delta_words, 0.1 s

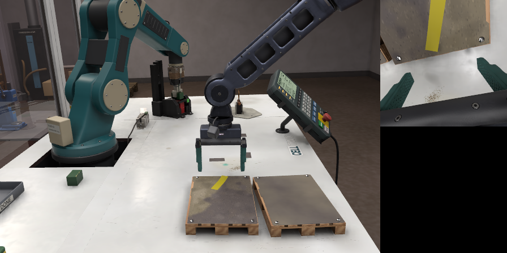R 69 436 963, -1 100 0, -100 -1 7, 110. Camera 482, -1 31 95, 100 5 0

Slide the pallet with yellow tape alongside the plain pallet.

R right 1 up 52 away 17
